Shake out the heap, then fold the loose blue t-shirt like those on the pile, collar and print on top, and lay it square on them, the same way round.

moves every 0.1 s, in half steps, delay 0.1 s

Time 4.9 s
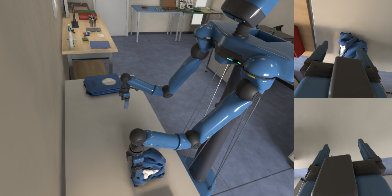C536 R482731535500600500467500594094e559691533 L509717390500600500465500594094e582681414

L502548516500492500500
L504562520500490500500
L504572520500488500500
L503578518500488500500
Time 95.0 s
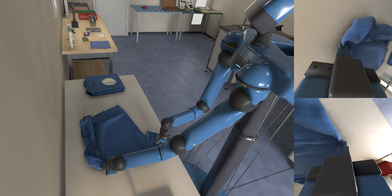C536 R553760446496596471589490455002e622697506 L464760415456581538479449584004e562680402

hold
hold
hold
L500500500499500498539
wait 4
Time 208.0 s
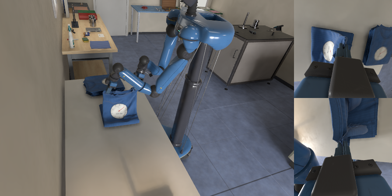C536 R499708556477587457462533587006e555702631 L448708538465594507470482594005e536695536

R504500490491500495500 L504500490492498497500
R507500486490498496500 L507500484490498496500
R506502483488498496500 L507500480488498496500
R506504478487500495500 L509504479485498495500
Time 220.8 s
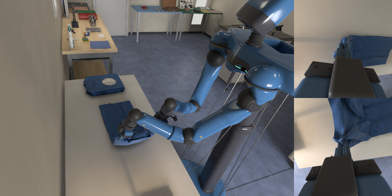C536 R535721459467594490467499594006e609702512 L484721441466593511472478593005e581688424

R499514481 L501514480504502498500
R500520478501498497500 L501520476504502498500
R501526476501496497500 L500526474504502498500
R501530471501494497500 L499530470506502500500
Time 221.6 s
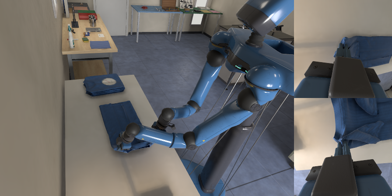C536 R535734448472596490460498592006e606700508 L484734429468593519475472593005e582689418

R502550473503494497500 L501550471504506500500
R503550475501494497500 L503550475505506502500
R504548477501494497500 L504548479505506502500
R505546481501494497500 L505548481504506500500
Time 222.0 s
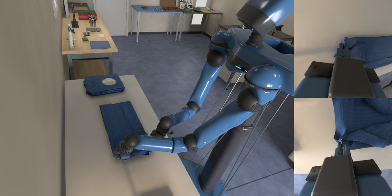C536 R535745442475596491456497590006e605700505 L484745424469592524479468593005e582689415

R505544485501494497500 L504544483503504501500
R504540488502496499500 L503538486503504501500
R503532490502496499500 L503532490503504501500
R503526492 L501526493
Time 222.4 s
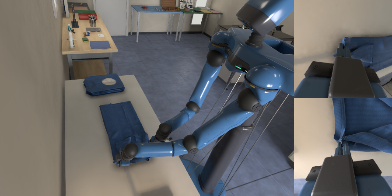C536 R536755438477597492453496588006e603699503 L485755420470591528483466592005e582688412

R502522495500498500500 L502522495500502500500
R501516497500496500500 L503516497501504502500
R501510497 L501510497
L502506499500502500500
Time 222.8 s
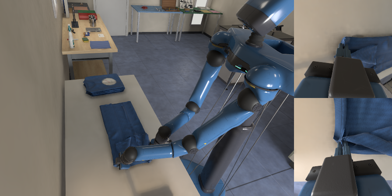C536 R536759437477597492451496587006e603698502 L485759419469591529485465593005e581688411

R500502500
hold
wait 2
R500498496497500499536 L500500496500500500538
R503496492495500498500 L503498492
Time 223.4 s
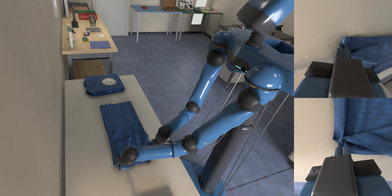C536 R536760437477597491451496587006e603698502 L485760419470591529485465593005e580688411

R504496490495498498500 L504496490
R505496487494498496500 L504494488
R505492485492500497500 L503492486
R505490485492500497500 L505492485
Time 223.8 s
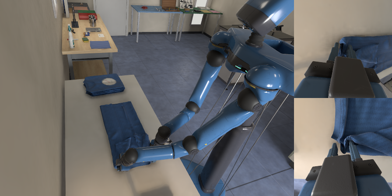C536 R537759434480597487450501587043e603698502 L486759416470591529485465593037e581688410

R507492486492498497500 L507490484
R505490487493498499500 L505488487497500499500
R504486490493500499500 L506486489
R504482490493500499500 L504482490
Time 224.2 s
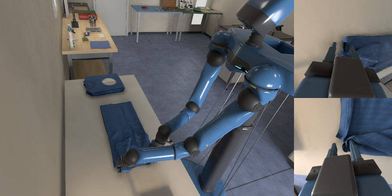C536 R538757431481596481449507586042e603698502 L487756413470591528485466593043e583689409

R504478490495500498500 L504478490
R503474492495500498500 L504474490497500499500
R501472493497502497500 L503472492495500498500
R501470497 L500470496495498498500
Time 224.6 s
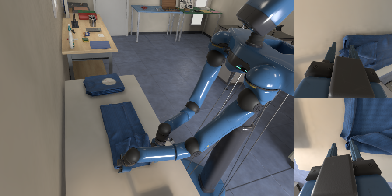C536 R539752430483596477450512586042e603699502 L488751411471592527485468593043e584690409

R499462503500504500500 L499464503
R497456508 L497456510497498497500
R495448515503504501500 L493448516494496496500
R493444520504506500500 L489442522495496498500
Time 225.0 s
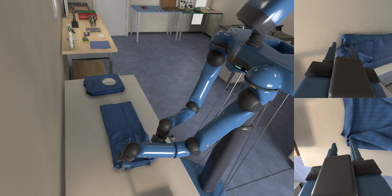C536 R538743430482596478452512587042e602698502 L488743412472593523483471594043e584690410

R489444526506508500500 L490444528497496497500
R488448529507506501500 L491450530496494495500
R489462531507506501500 L489460532494494496500
R489476532505506502500 L488472533494496496500
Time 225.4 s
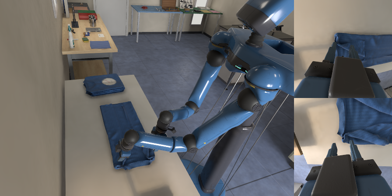C536 R536731436481597483456507590042e601698501 L486731418473595519478475594043e581688413

R491486532505506502500 L489488532494496496500
R492496533504506500500 L488496535495494498500
R492502538504506500500 L489502537495494498500
R491504541505506502500 L488504539495494498500
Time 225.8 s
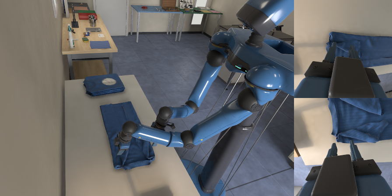C536 R534729444479597487461504592042e601698503 L483729426475596513474480594043e577685417

R490504543503506503500 L488504544497496497500
R488506546503506503500 L488506546497496497500
R489512548 L487512547495496498500
R488514546503504501500 L488514544495496498500
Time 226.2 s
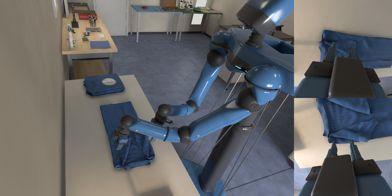C536 R532730454477597491465501594042e603700507 L480730435477597509470484594043e574683422

R492510529 L492508529
R499502509501500502500
L502500499500500500500
hold
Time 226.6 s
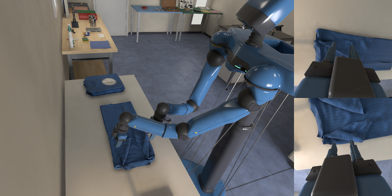C536 R531732459476597491466500594042e605701510 L479732440477597507468486594043e571680425

hold
B501496500
B504489500
B506481500
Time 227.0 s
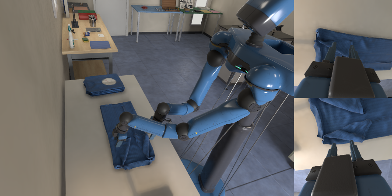C536 R531732459476597492466499594042e605701511 L479732441477597507468486594043e571680426

B508474500
B511467500
R498500505 B513461501
B515456501
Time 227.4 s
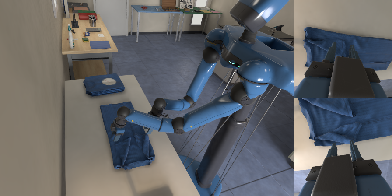C536 R525732472476597492466499594042e600701521 L473732453477597507468486594043e567680437

B517451501
B518445500
B519441500
B521438501
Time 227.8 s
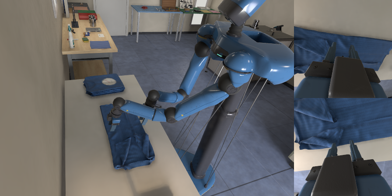C536 R516732494476597492466499594042e591701542 L464732475477597507468486594043e558680458

B522436501
B521434501
B521434501
B522435501
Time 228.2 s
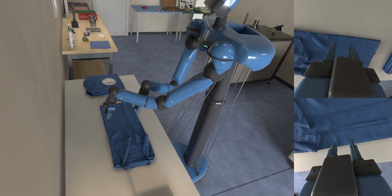C536 R504732522476597491465500594042e579701570 L452732503477597507468486594043e546680485

B522436500
B520438500
B519441501
B519445501
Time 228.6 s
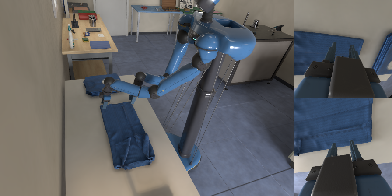C536 R492732549476597491465500594042e567701597 L440732530477597507468486594043e534680513

B517449500
B515454500
B513460501
B511467501
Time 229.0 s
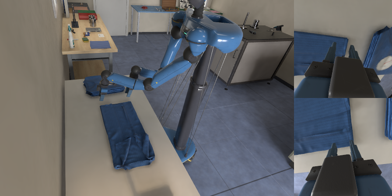C536 R483732570476597491465500594042e558701620 L431732551477597507468486594043e525680535

B509473500
B507480500
B504488500
hold
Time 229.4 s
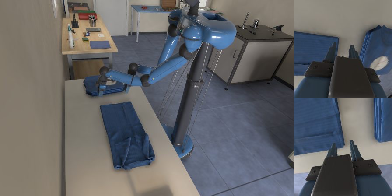C536 R478732581476597491465500594042e552701631 L427732561477597506467486594043e520680547

hold
hold
hold
hold
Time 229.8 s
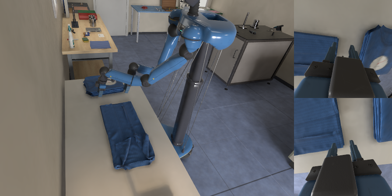C536 R479732580476597492465499594042e552701632 L427732561477597507467486593043e519680548

hold
hold
hold
hold
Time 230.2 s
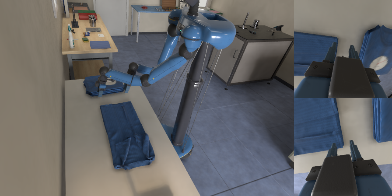C536 R478732581476597491465500594042e552701632 L427732562477597507468486594043e519680548

R509512496499500498505 L509512496497500499504
R516526496500500494500 L518526497493500499500
R522542495501500491500 L524542496488498496500
R526554494500500489500 L527550493483498496500
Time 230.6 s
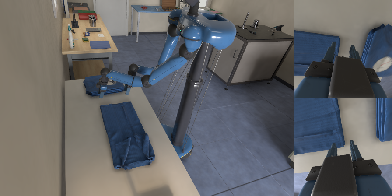C536 R480736580479597491465501594048e553701633 L429736561478598503467490594047e521682548

R524558495497500488500 L525558492483498496500
R517558495497502488500 L519560494483498496500
R512560497499502492500 L511558495488500496500
R504558500500500496500 L503556497493500499500
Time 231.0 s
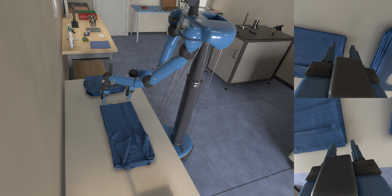C536 R485749579487599491466505594047e554701634 L434749559482598491466503594047e523683550

R502548499 L500548500496500500500
R500534500 L500534500
R500516500 L500516500
hold
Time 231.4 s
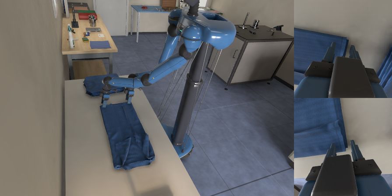C536 R485759579489599491466505594047e554701634 L434759559482598488466505594047e521681551

R502498499
hold
R500500500
R500506500 L502506499
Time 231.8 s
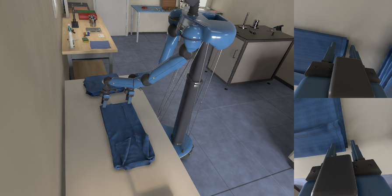C536 R485759579489599491466505594047e554701634 L434759559482598488466505594047e521681551

R501512497 L504512498
R503514497 L504514498
R501512497 L504512498
R502508499
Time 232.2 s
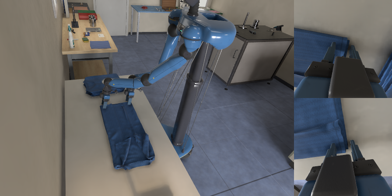C536 R486761578489599491466505594047e554701634 L435761559482598488466505594047e521681551

hold
R500500500
hold
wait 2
R501502497500500500460 L503504497500498500460
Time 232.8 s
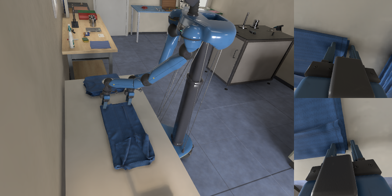C536 R486762578489599491466505594047e554701634 L435761559482598488466505594047e521681551

R502504495500500500460 L504504494500498500460
R503502490500500500460 L503504490500500500460
R504502490 L504504488
R503502492500500500490 L503504490502500499490
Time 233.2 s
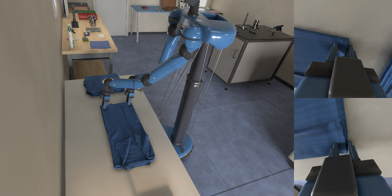C536 R486762576489599490466505594025e554701634 L436761557482598487465506594026e521681551

R501504493500500500491 L501506493502500499490
R500504496500500500495 L502506495500500500495
R501504497 L502506495
hold
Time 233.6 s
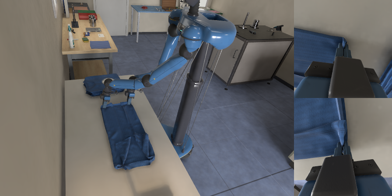C536 R487762575488599490466506594006e554701633 L436761556482598488466505594012e522682550

hold
hold
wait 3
R498504501 L500506500
R496504506 L498506505 B499503500
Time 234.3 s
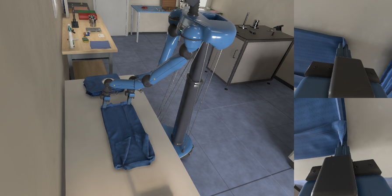C536 R487762575488599490466506594005e554701633 L436761556482598488466505594005e522682550

R492504512 L494506511 B497506500
R490504517 L491506515 B496508500
R489504520 L490506517 B496510500
R488504522 L489506522 B495512500
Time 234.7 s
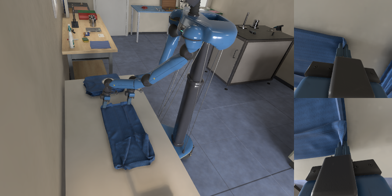C536 R487762575489599489466506594005e555701632 L436761556482598488465506594005e521680549

R486504525 L486506523 B494513500
R486504525 L488506522 B495512500
R488504522 L490506519 B496511500
R489504520 L490506517 B496509500
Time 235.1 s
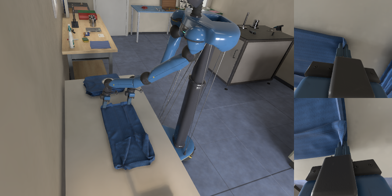C536 R487762575488599490466506594005e558702628 L436761556482598488465505594005e519675547

R491504515 L492506512 B497507500
R495504509 L496506506 B498504500
R498504505
L500506500
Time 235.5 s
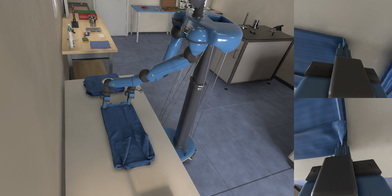C536 R487762575489599490466506594005e559702626 L436761556482598488466505594005e516669546

R499504503
hold
hold
R499488498498500501500 L499490498
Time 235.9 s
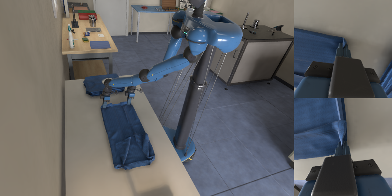C536 R487762575489599490466506594005e560702626 L436761556482598488466506594005e516669546

R500476496 L500476496503500501500
R501462493497500499500 L501462493
R504450490496500500500 L504450490502500504500
R507436484496500500500 L507438486503500503500
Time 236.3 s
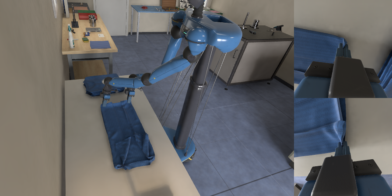C536 R487755574489599487466508594005e560702626 L436755555482598489466504594005e521676545

R509428479 L510430481
R508426473497500499500 L509426475503500501500
R511430468496500500500 L509428468
R511432463 L509432464501502502500
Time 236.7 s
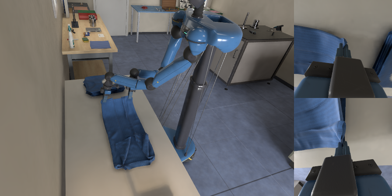C536 R489740569489598485466511593005e558701624 L438740550480598491466501594005e528682541

R513436462497500499500 L510434461
R513444462 L511444463503500501500
R512456465497498499500 L511456468
R508468473496498500500 L508468473
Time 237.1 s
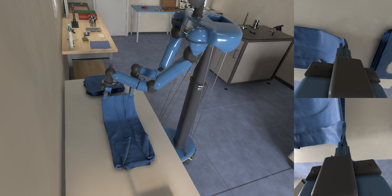C536 R491726560489598483466512593005e555699619 L441727542479597493466500594005e531685537

R505480481 L505478481503500501500
R503490490 L503488490
hold
L500500500
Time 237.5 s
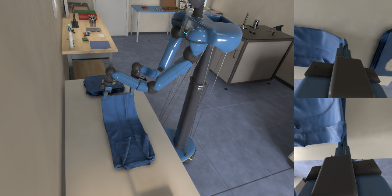C536 R492723557489598481465514593005e553698616 L442723539478597494466499594005e531686535

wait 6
B500501500
B499505500
B497511500
B495517500
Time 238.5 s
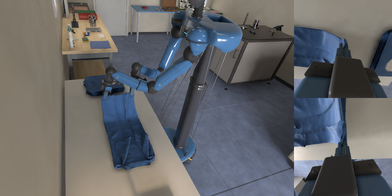C536 R492723556489598481465514593005e553698616 L442723538478597493466499594005e532686534

R504498494 B493523501
B492528501
B491533500
B489538500
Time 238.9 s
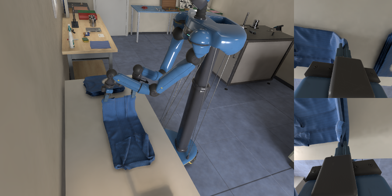C536 R496723547489598481465514593005e557698606 L445723528478597493466499594005e535686525

B488542501
B488544501
B487547501
B486550500
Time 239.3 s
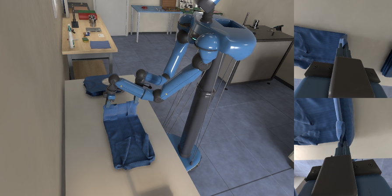C536 R503723529489598481465514593005e564698588 L452723510478597493466499594005e542686507

B485552500
B485552501
B485552501
B486551501
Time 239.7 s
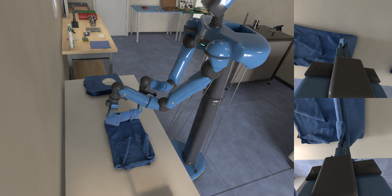C536 R512723506489598481465514592005e572698566 L461723488478597494466499594005e551686485

B486550501
B486548501
B487545500
B488542500
